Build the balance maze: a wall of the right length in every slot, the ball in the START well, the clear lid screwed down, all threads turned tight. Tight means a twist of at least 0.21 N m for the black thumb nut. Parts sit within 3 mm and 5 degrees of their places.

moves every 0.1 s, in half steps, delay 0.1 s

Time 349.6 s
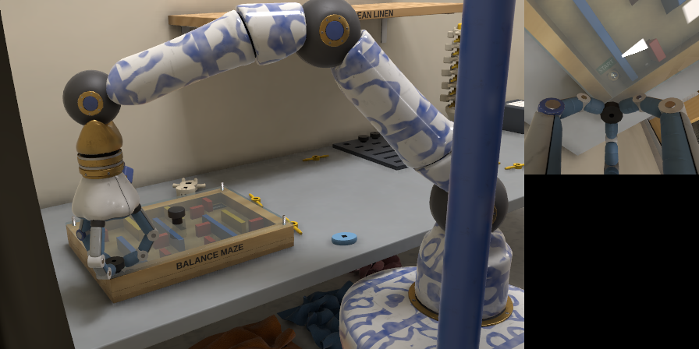C519 R444599433500600500582499443023t500480630i517510631m483509631e522518448

R500496500500526502500t500502499i493497497m506497497
R500496500500574502500
R500496500500608500500e503498473
R500498500500618498500i493497495
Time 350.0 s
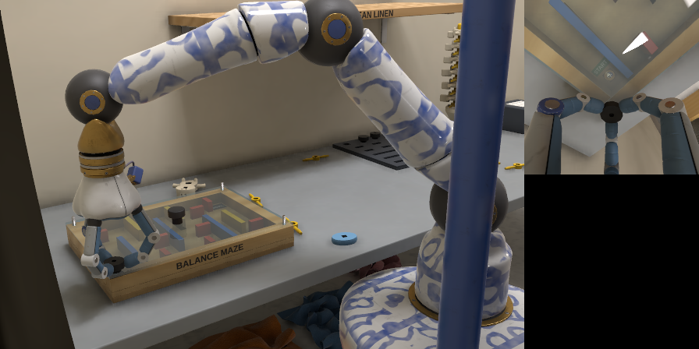C519 R444599433499600500556500417024t500480631i518510632m483510632e523518445

R500498500500618498500i493497496m505497497
R500498500500618500500t500502499i494498497
R500498500500616500500m504497497
R500498500500616500500i494499497
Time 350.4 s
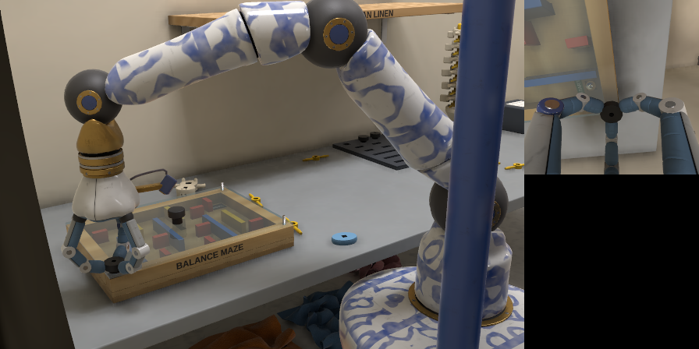C519 R444599433499600500470500405024t500479632i518510632m483510632e523518440

R500498500500618500500t500502499e501502474
R500498500498618500500
R500498500498618500500i495499497
R500498502500618498500m504498497
